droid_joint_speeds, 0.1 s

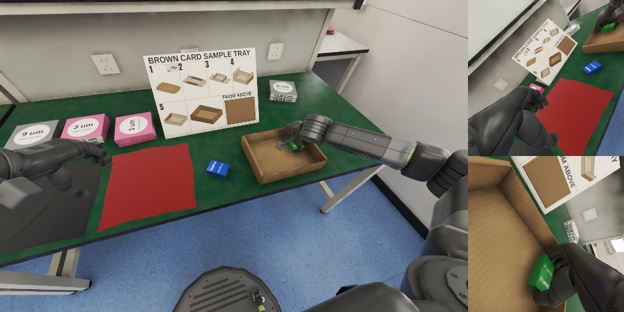R joints 68 70 -74 106 34 -64 41, 528 -424 25, 1 -39 -92, 100 1 0, 65, tips 14 7 124, 21 87 126, 4 87 126, -12 83 122, -28 84 109. L joints 52 53 -23 135 64 -91 29, 428 195 192, 9 -4 -100, -88 47 -10, 59, tips 15 -10 124, 21 -84 125, 4 -84 125, -13 -84 121, -28 -87 109. Torso joints 189. Base. Head -17 43. Camera 147 -25 536, 59 -22 -78, -29 -96 5

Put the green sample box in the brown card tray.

[-0.03, -0.02, -0.01, -0.02, -0.03, 0.02, 0.02, 0.48, 0.000, 0.000, 0.000, 0.000, 0.000, 0.000, 0.000, 0.000, 0.000, 0.000, 0.000, 0.000, 0.000, 0.000, 0.000, 0.00, 0.00, 0.00, 0.00, 0.00, 0.00, 0.00, 0.39, 0.000, 0.000, 0.000, 0.000, 0.000, 0.000, 0.000, 0.000, 0.000, 0.000, 0.000, 0.000, 0.000, 0.000, 0.000, 0.000, 0.000, 0.000, 0.00, 0.00, 0.00]
